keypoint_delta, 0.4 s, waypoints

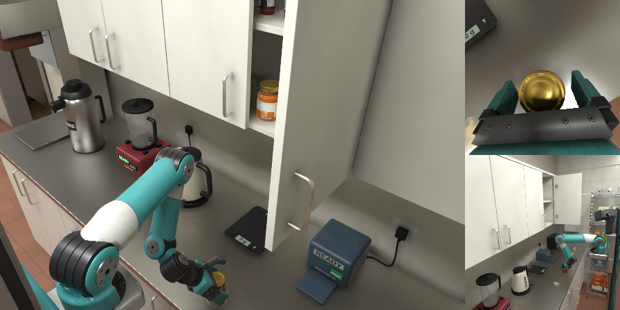R -37 993 736, 62 74 25, 37 0 -93, 93. Camera 1064, 1 56 83, 100 -1 0

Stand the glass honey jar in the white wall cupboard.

R500500500513500468487500532
